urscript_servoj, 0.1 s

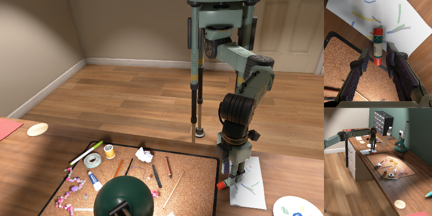R joints -34 95 81 51 -88 -100 32, 894 98 50, 1 1 -100, 76 65 1, 32. Torso joints 538. Camera 1369 67 636, -77 -27 -58, -27 96 -8
servoj([-0.5856, 1.6594, 1.4145, 0.8867, -1.5319, -1.7439, 0.5593])
rq_move(186)
set_torso([0.538])

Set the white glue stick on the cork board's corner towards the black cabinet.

servoj([-0.5953, 1.6275, 1.4188, 0.9067, -1.5158, -1.7214, 0.5481])
